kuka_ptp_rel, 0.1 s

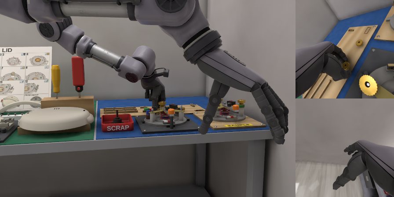R joints 28 -15 58 161 50 -170, 622 -8 113, 0 0 -100, 100 0 0, 96, tips 15 -12 123, 26 105 124, 5 106 125, -16 106 122, -40 102 103. L joints -9 26 72 -13 -63 97, 316 579 15, 0 0 -100, -6 -100 0, 34, tips 15 -22 124, 23 -71 125, 5 -71 125, -11 -40 66, -27 -38 59. Torso joints 756. Base. Camera 627 -523 253, -30 94 -17, 95 30 -1

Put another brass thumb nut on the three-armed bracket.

L: GRIP(25.0)
L: SET_thumb({thumb_x 0.0, thumb_y -1.0, thumb_z 0.0})
L: SET_index({index_x -1.0, index_y 1.0, index_z 0.0})
L: SET_middle({middle_x 0.0, middle_y 1.0, middle_z 0.0})
